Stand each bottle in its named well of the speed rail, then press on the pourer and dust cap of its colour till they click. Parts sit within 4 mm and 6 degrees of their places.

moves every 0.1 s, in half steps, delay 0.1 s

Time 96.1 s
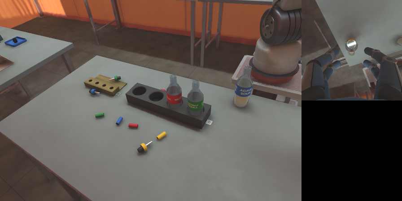C541 R614592340500600500439500580062t519461647i518539647m482539647r482461647e608475416

hold
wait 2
R502518499
R501542497
R501570497
R499588498
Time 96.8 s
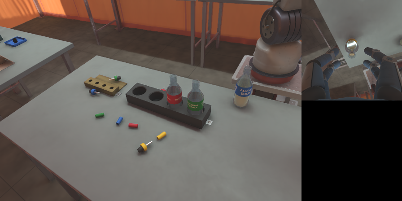C541 R615600340500600500439500580062t519461647i518539647m482539647r482461647e608476410

R500590500
R501576502
R501550502
R500526500
R500510500
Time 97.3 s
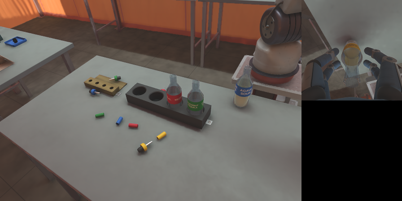C541 R615617340500600500439500580062t519461647i518539647m482539647r482461647e610479396

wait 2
Rt500502500i500498500m500498500r500502500
Rt500505500i500495500m500495500r500505500
Rt500509500i500491500m500491500r500509500
Rt500511500i500489500m500489500r500511500
Rt500507500i500489500m500489500r500511500
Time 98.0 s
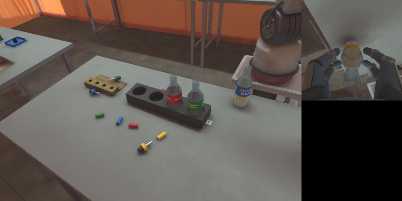C541 R615618340500600500439500580053t519466647i518535647m482535647r482465647e610479396

Rt500509498i500487497m500487497r500513497
Rt500520493i500472490m500473490r500527490
Rt500530487i500460481m500461481r500539481
hold
Ri500462482m500464483
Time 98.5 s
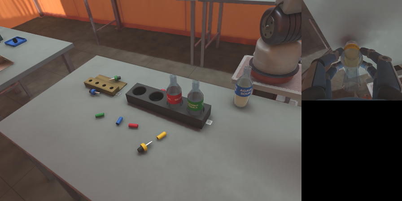C541 R615618340500600500439500580036t519474646i518527646m482526646r482474646e610479395

Rt499526489r500536483
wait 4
R499496498
hold
hold
hold
R498484501
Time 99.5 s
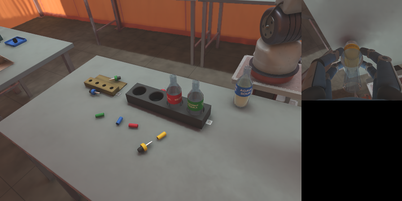C541 R615618339500600500439500580036t520475646i518527646m482525646r482475646e610479395

R497468503
R485454510
R470446522t499528488i501460480m501462481r501538481
R448446539t499531486i501456476m501458478r501542478
R434456552
